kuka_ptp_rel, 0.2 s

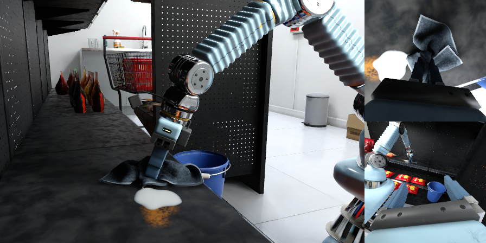R joints 17 20 7 104 58 88 34, 464 -116 608, -11 99 -9, 92 14 37, 94. L joints 58 19 -32 90 29 36 138, 154 781 389, 17 32 -93, 89 -45 0, 16. Torso joints 172. Camera -447 944 618, 92 -35 -19, -36 -93 0

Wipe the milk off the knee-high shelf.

L: PTP_REL {A1 1.77, A2 -1.22, A3 -0.42, A4 1.93, A5 1.40, A6 -0.77, A7 -1.28}
L: GRIP(8.1)
